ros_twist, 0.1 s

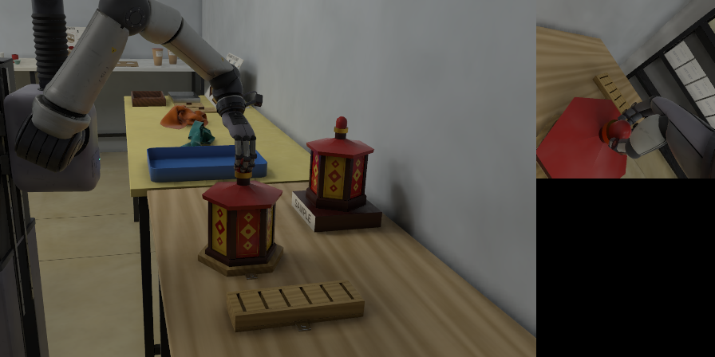R 450 -61 224, 0 0 -100, 28 -96 0, 27, tips 10 18 104, 18 58 106, 3 57 106, -11 50 102. Base. Camera 343 -1185 564, 13 94 -31, 99 -13 4

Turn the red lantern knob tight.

twist: {linear: {x: 0.001, y: 0.002, z: 0.003}, angular: {x: 0.01, y: 0.00, z: 2.05}}
gripper: {position: 0.040}
thumb: {thumb_x: 0.009, thumb_y: -0.009, thumb_z: 0.000}
index: {index_x: 0.000, index_y: 0.028, index_z: -0.005}
middle: {middle_x: 0.004, middle_y: 0.047, middle_z: -0.004}
ring: {ring_x: 0.000, ring_y: 0.052, ring_z: 0.000}
cmd_vel: {linear: {x: 0.000, y: 0.000}, angular: {z: 0.00}}
